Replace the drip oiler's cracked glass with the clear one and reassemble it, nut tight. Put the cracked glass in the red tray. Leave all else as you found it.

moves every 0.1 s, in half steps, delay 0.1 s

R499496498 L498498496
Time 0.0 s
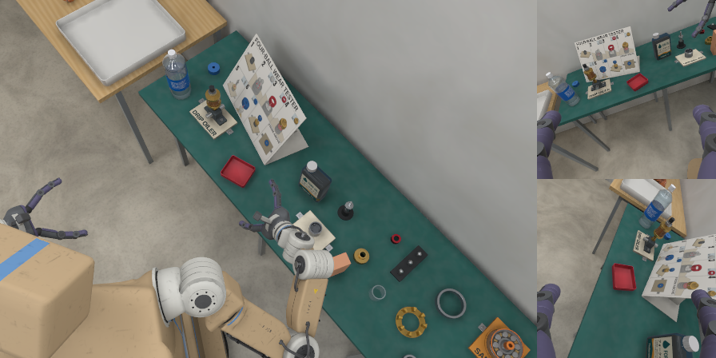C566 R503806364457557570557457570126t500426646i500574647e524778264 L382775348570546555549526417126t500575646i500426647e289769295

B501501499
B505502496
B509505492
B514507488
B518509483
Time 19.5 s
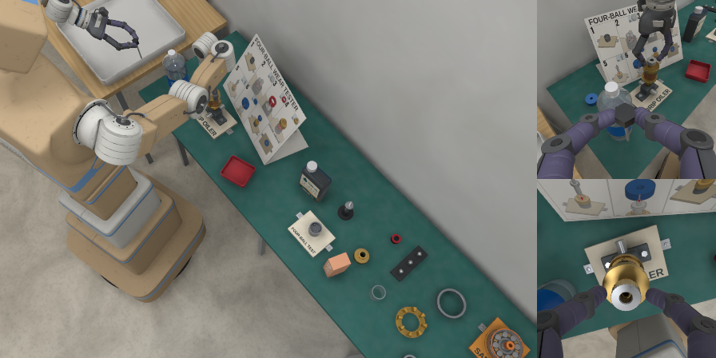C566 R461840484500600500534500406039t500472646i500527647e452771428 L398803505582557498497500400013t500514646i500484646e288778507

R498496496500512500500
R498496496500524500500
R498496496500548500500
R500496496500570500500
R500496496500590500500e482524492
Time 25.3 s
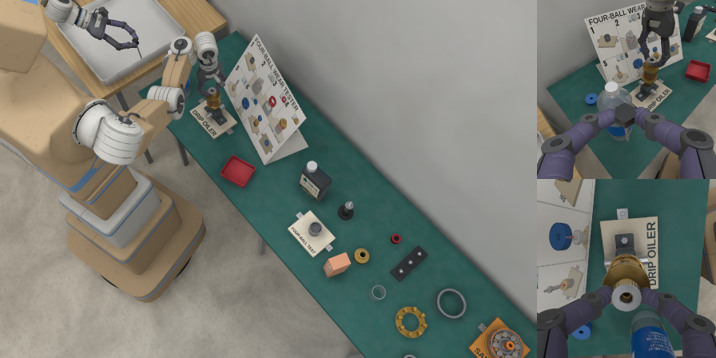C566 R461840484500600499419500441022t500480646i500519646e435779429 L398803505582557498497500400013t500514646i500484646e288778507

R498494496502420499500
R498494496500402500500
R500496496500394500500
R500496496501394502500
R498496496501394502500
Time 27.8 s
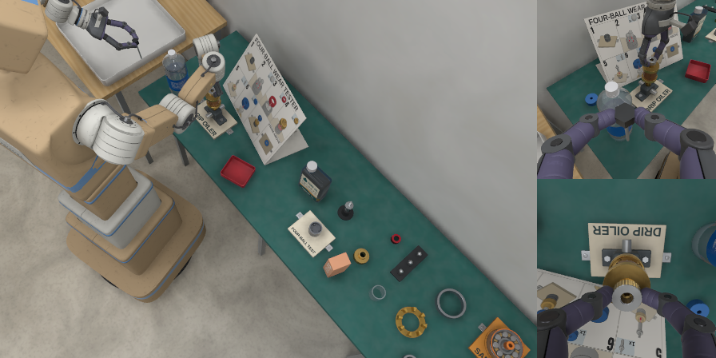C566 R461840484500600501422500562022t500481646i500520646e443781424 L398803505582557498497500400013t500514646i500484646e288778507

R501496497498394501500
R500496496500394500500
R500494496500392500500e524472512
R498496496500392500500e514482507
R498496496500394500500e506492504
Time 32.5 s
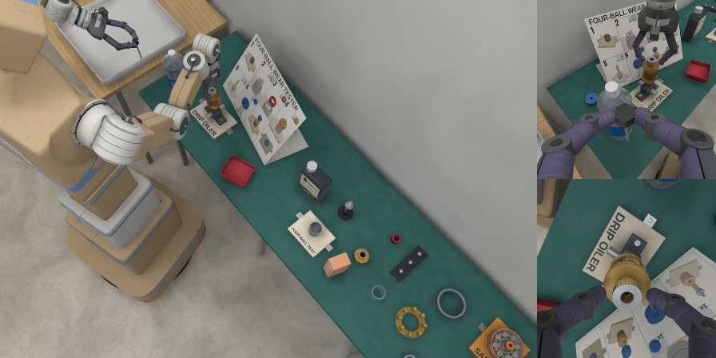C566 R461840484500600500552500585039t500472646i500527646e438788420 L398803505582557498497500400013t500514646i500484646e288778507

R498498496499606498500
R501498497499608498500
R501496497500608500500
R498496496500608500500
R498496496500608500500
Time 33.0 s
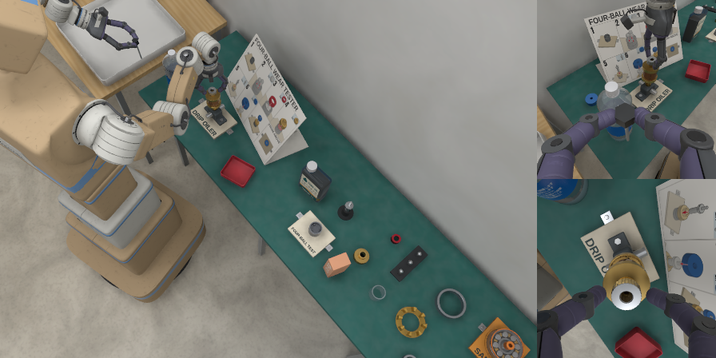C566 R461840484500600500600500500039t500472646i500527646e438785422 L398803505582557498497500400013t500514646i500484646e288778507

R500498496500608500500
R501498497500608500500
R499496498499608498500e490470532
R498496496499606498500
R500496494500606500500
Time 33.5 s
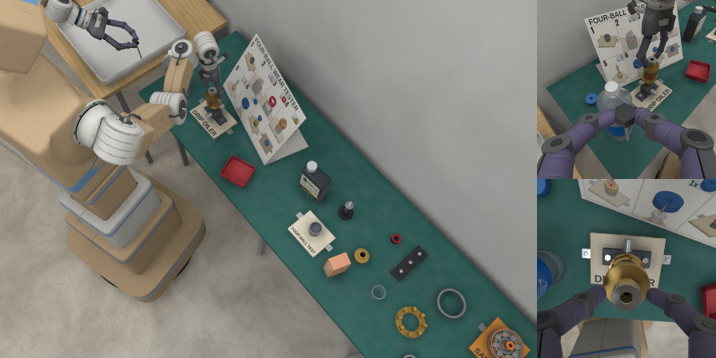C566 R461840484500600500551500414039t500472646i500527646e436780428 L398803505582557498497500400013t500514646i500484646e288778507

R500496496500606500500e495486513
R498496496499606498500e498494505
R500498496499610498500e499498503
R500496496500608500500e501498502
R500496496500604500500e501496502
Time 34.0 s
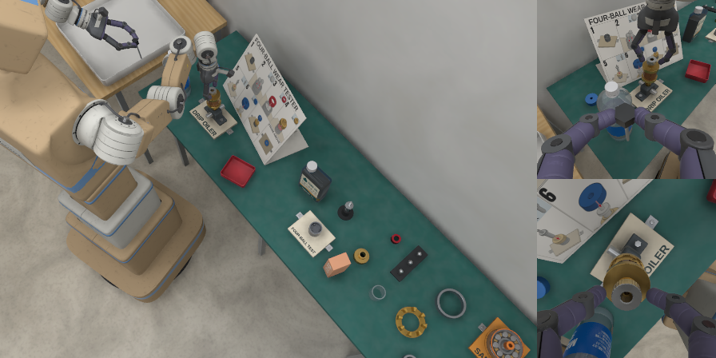C566 R461840484500600500453500412039t500472646i500527646e435778429 L398803505582557498497500400013t500514646i500484646e288778507

R500496496500590500500e499496503
R500496494500570500500e499496503
R500496494500540500500
hold
hold
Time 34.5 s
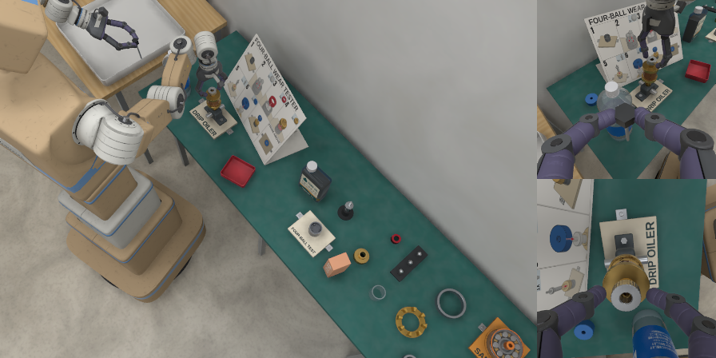C566 R461840483500600500415500448039t500472646i500527646e435778430 L398803505582557498497500400013t500514646i500484646e288778507

hold
Rt500505500i500495500
R501498497
Rt500505500i500495500
R498496496t500505500i500495500
Rt500505500i500495500
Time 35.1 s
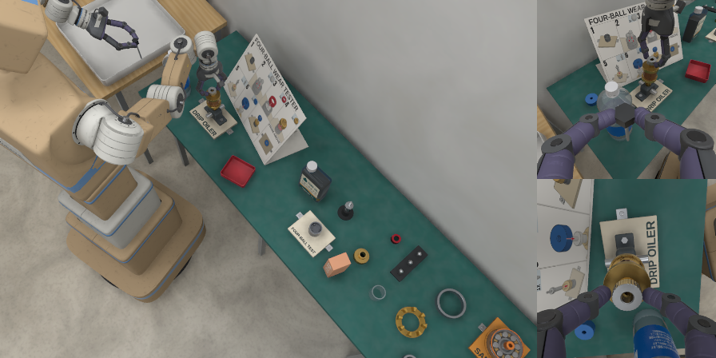C566 R461840484500600499415500448029t500477646i500523647e435778430 L398803505582557498497500400013t500514646i500484646e288778507

Rt500501500i500499500
Rt500508497i500488496
Rt500516493i500476490
Rt500522490i500469485
Rt500521491
R500496496500496500500t500521491i500470486
R500496494500486500500
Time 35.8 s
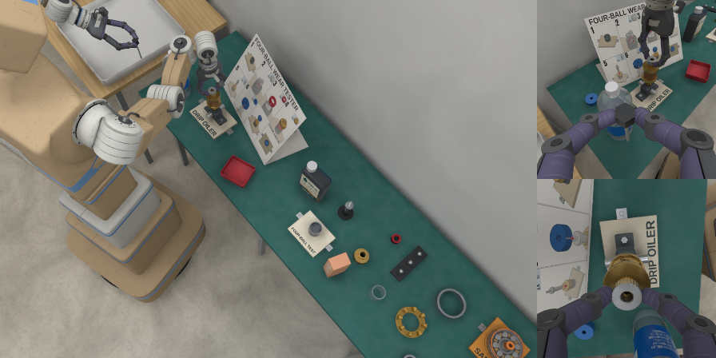C566 R461840484500600499415500447023t500480645i500520646e435778430 L398803505582557498497500400013t500514646i500484646e288778507

R500494494500468500500
R500496496501442502500
R500496496503420501500
R500494496502402499500
R502496495500394500500
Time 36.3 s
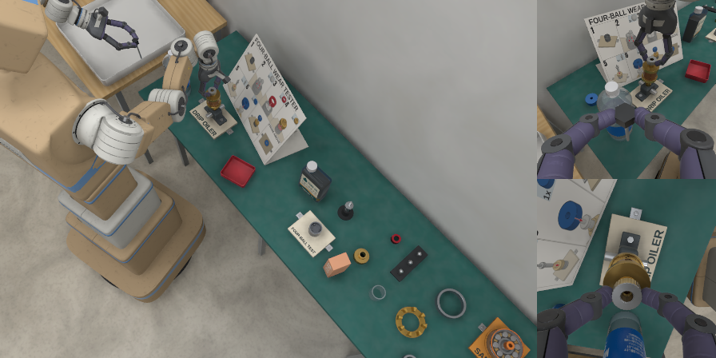C566 R461840484500600500451500413023t500480645i500520646e437782426 L398803505582557498497500400013t500514646i500484646e288778507

R502496495500390500500
R502494495502390499500
R502496495503390501500
R503496497501392502500
R501496497500392500500
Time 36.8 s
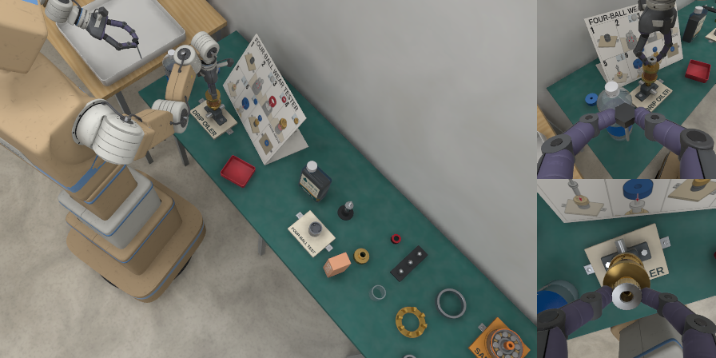C566 R461840484500600500550500414023t500480645i500520646e438786421 L398803505582557498497500400013t500514646i500484646e288778507

R501494497500392500500
R501494497501390502500
R501496497503392501500
R502496499503394501500
R502496499500394500500
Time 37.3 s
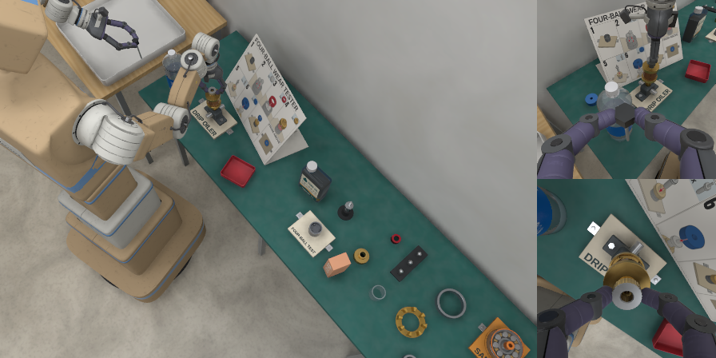C566 R461840483500600500600500500023t500480645i500520646e438788419 L398803505582557498497500400013t500514646i500484646e288777507

R499496498500394500500
R499496498500392500500
R499496498501390502500
R499494498501394502500
R499496498500394500500
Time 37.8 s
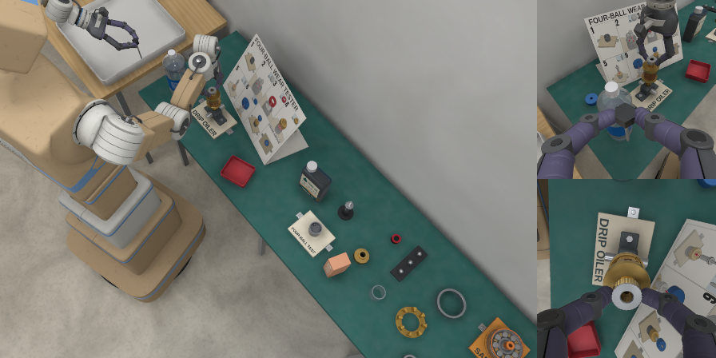C566 R461840483500600500552500585023t500480645i500520646e438787420 L398803505582558498497500400013t500514646i500484646e288778507

R499496498500392500500
R497496497500390500500e517478519
R497496497500392500500
R498496496498392501500
R498496496498394501500
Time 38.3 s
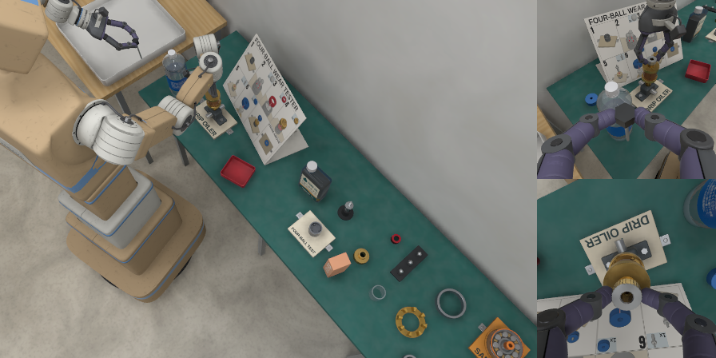C566 R461840484501600500454500589023t500480645i500520646e442783423 L398803505582558498497500400013t500514646i500484646e288778507

R498496496501392502500
R498494496501390502500
R498496494498392501500
R498496494498390501500
R500496494500394500500e518480508
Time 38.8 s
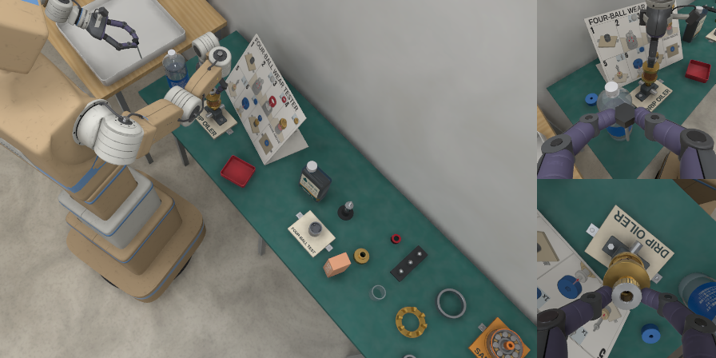C566 R461840484500600500400500505023t500480645i500520646e449775427 L398803505582558498497500400013t500514646i500484646e288778507

R500496494500392500500e507492501
R500494494500392500500e504494500
R501496493500392500500e503498501
R501496493500392500500e502500499
R502496495500392500500e503498501
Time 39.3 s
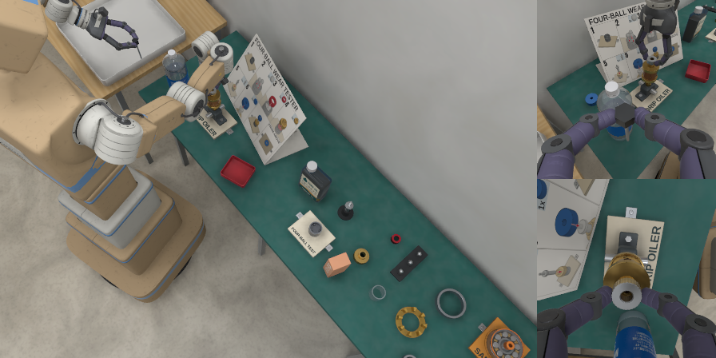C566 R461839484500600500444500417023t500480645i500520646e450774427 L398803505582557498497500400013t500514646i500484646e288778507

R502496495500392500500e507492501
R502494495502402499500
R502496495502418499500
R503496497500446500500
R503496497500476500500
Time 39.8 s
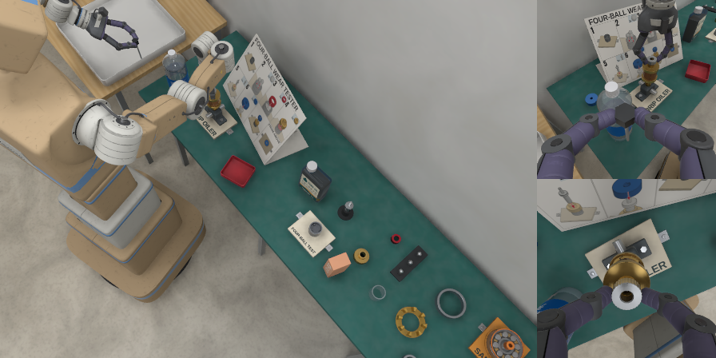C566 R461839484500600500529500404023t500480645i500520646e452771428 L398803505582557498497500400013t500514646i500484646e288778507

hold
hold
Rt500511496i500484494
Rt500501500i500499500
Rt500498500i500502500
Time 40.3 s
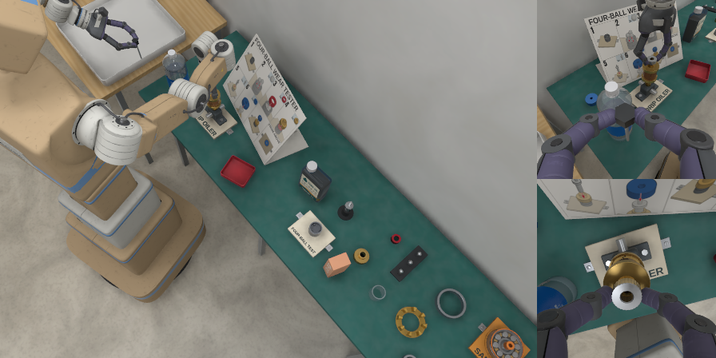C566 R461839484500600500535500406024t500480645i500520646e452770428 L398803505582557498497500400013t500514646i500484646e288778507

Rt500496500i500503500
Rt500494500i500505500
R500496496t500494500i500505500
Rt500497500
hold
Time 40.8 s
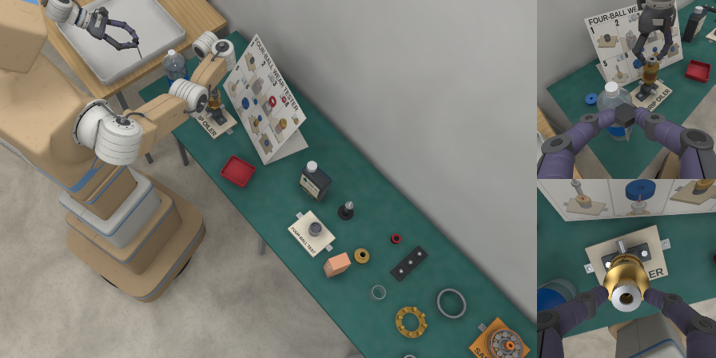C566 R461839484500600500534500406037t500472646i500526646e452770428 L398803505582557498497500400013t500514646i500484646e288778507

R498496496500506500500
R498496496500516500500
R498496496500536500500
R498496496502560499500e484522494
R498496496502580499500e474534489
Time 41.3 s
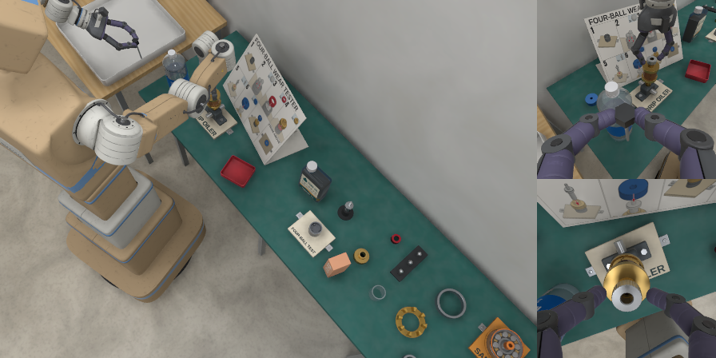C566 R461839484500600500520500402039t500472646i500527646e452771428 L398803505582558498497500400013t500514646i500484646e288778507

R498498494500594500500
R500496494500598500500
R498496494500600500500
R498496496499600498500
R498496496499600498500
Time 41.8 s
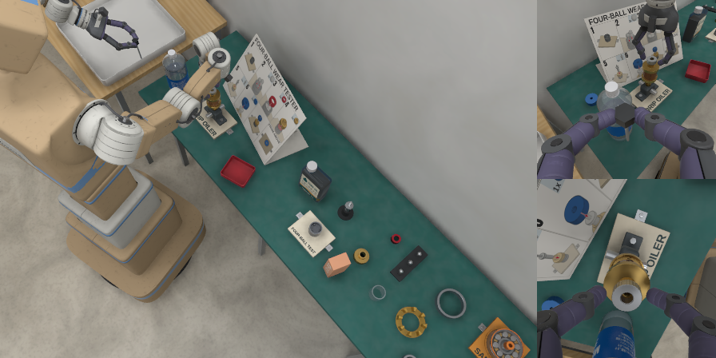C566 R461839484499600500430499428039t500472646i500527646e443780425 L398803505582558498497500400013t500514646i500484646e288778507

R500498496500600500500
R498498496502602499500
R498496496500598500500
R499496498500600500500
R501496497499602498500
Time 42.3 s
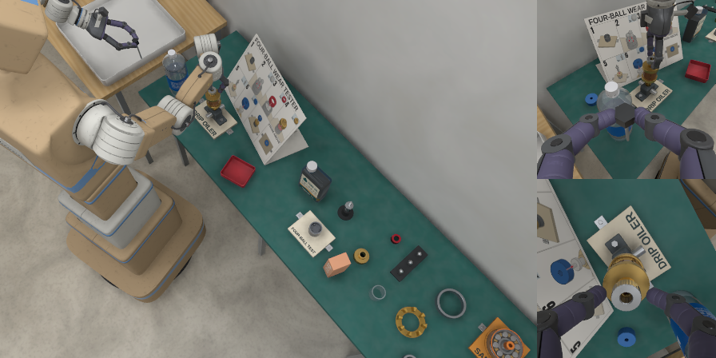C566 R461839484499600500401499515039t500472646i500527646e439785422 L398803505582557498497500400013t500514646i500484646e288778507

R500498496499602498500
R500498496502602499500
R499496498502600499500
R499498498500602500500
R501498497500600500500
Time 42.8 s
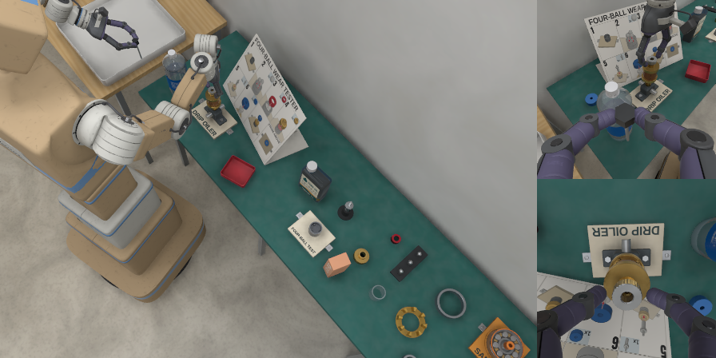C566 R461839484500600500457500590039t500472646i500527646e438787420 L398803505582557498497500400013t500514646i500484646e288778507

R500498496500592500500
R500496496500578500500
R501496497502554499500
R501496497502524499500
R500498496500504500500
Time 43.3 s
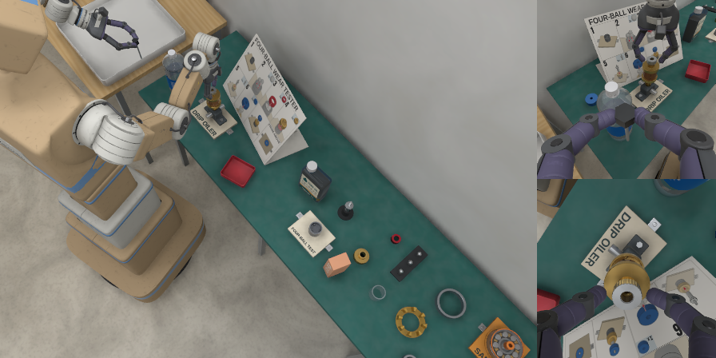C566 R461839484500600500526500597039t500472646i500527646e438788419 L398803505582557498497500400013t500514646i500484646e288778507

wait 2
R499496498
hold
R500498500
R500498500
hold
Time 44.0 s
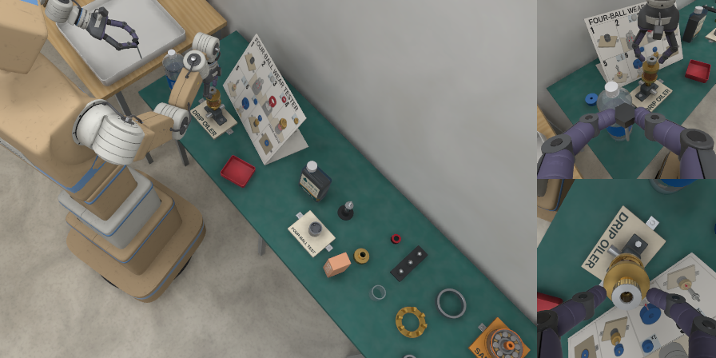C566 R461839484500600500526500597039t500472646i500527646e438787420 L398803505582557498497500400013t500514646i500484646e288778507

hold
Rt500504500i500495500
R500496494
R500496494500492500500t500504500
R500498496500478500500t500504500i500495500
R501498497500454500500t500504500
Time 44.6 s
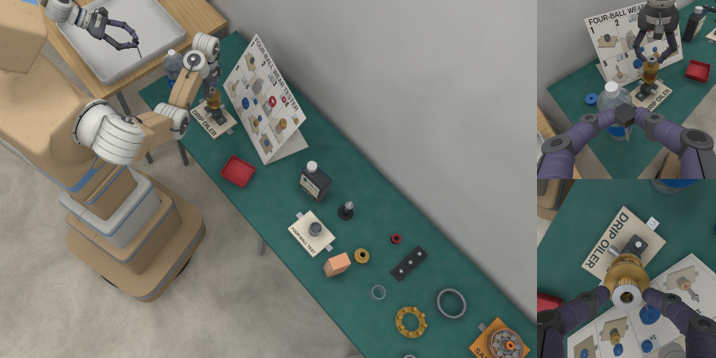C566 R461839484500600500521500598030t500477646i500523646e438788419 L398803505582557498497500400013t500514646i500484646e288778507

R499498498500432500500t500504500i500501500
R499498498500412500500t500503499i500495498
R501496497500400500500t500509497i500485495
R501496497500396500500t500515494i500476491
R501496497501394502500t500516493i500476490
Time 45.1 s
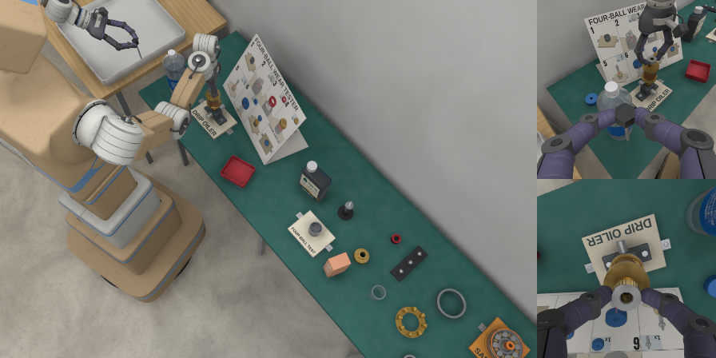C566 R461839484500600500448500585024t500479646i500520646e438787420 L398803505582557498497500400013t500514646i500484646e288778507

R501496497501394502500t500517493i500476490
R501496497500394500500
R499496498500394500500
R499496498500392500500
R499496498501394502500
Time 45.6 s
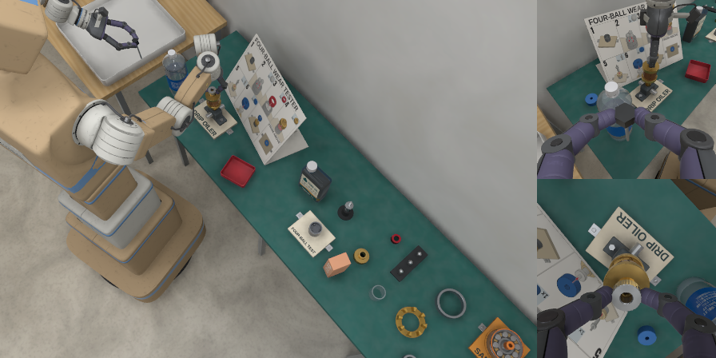C566 R461839484500600500400500501023t500480645i500519646e441784423 L398803505582557498497500400013t500514646i500484646e288778507

R498496496501398502500
R498496496500412500500
R499496498500430500500e516484508
R498496496500462500500
R498496496500490500500
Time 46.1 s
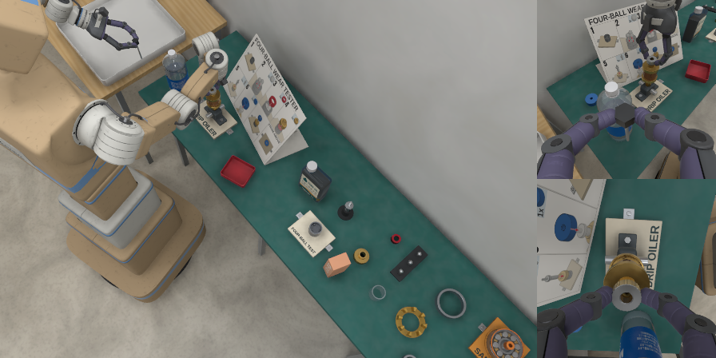C566 R461839484500600500431500428023t500480645i500519646e444780425 L398803505582558498497500400013t500514646i500484646e288778507

hold
hold
R498494496
R498492496
R498490496
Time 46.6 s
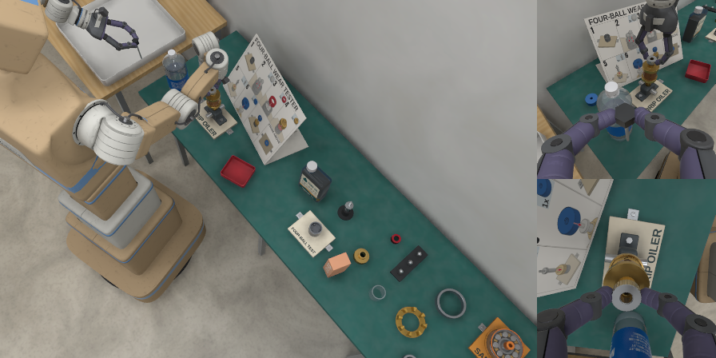C566 R461839484500600500431500427023t500480645i500519646e444780425 L398803505582558498497500400013t500514646i500484646e288778507

R498490496
hold
R500494496
hold
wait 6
R500480494
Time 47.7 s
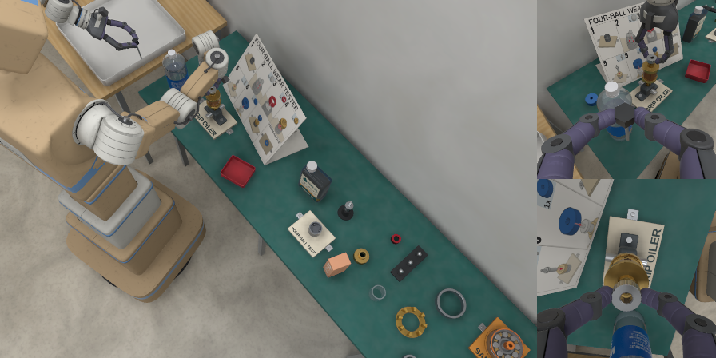C566 R461838484500600500431500427023t500480645i500519646e443780425 L398803505582557498497500400013t500514646i500484646e288778507

R503470486500510500500
R514496462500544500500
R524534434500578500500
R524558418500602500500
R511568422500612500500
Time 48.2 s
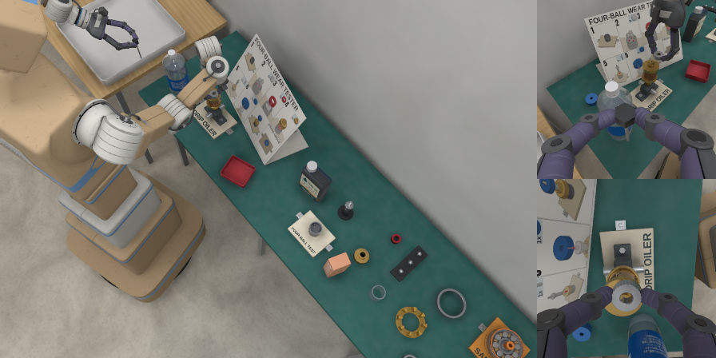C566 R465840474500600500408500461023t500480645i500519646e437789417 L398803505582557498497500400013t500514646i500484646e288778507

R486578436500616500500
R463582453499612498500
R445580456499616498500
R438572461502612499500
R442568464503598501500
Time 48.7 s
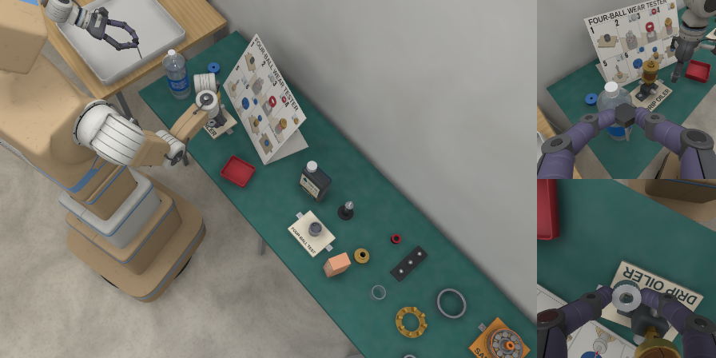C566 R457862459500600499424501565023t500480645i500519646e431802396 L398803505582558498497500400013t500514646i500484646e288778507

R452564468501580502500
R470556480500550500500
R490546491500518500500
R498534496500504500500
R499518498
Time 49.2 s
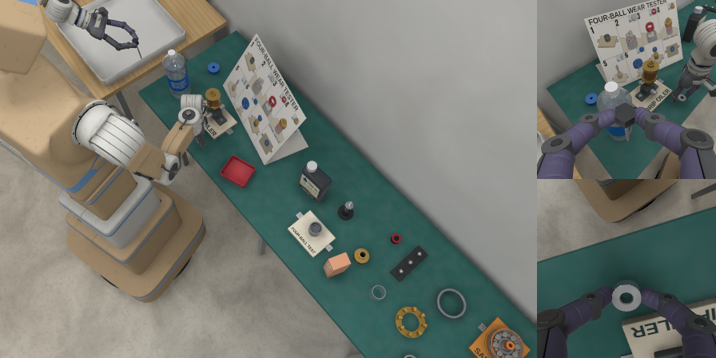C566 R448879454500600499465501594023t500480645i500519646e431803391 L398803505582558498497500400013t500514646i500484646e288778507

R501506497502500499500
hold
hold
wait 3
R500498500
R499498503
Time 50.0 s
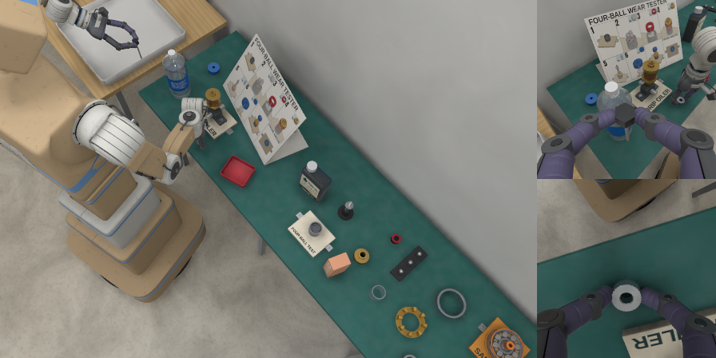C566 R448881454500600500465500594023t500480645i500519646e432803391 L398803505582558498497500400013t500514646i500484646e288778507

hold
hold
hold
R501500497
R501502497
R499502498
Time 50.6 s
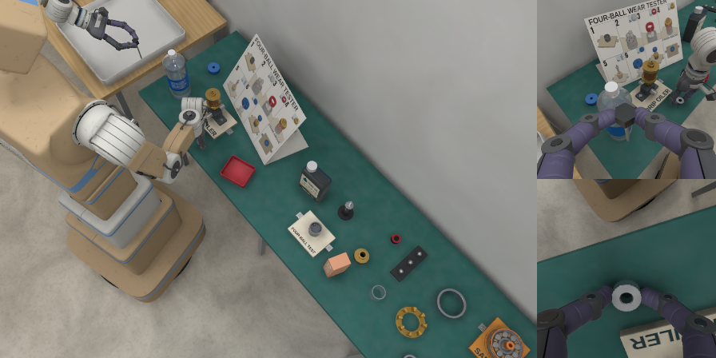C566 R448881454500600500465500594023t500480645i500519646e432803391 L398803505582557498497500400013t500514646i500484646e288778507

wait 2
R498500496t500508497i500487496
R498498496t500499500i500499500
Rt500498500i500502500
R499496498t500497500i500504500
R499484498t500490500i500511500
R499468498502504499500t500479500i500523500
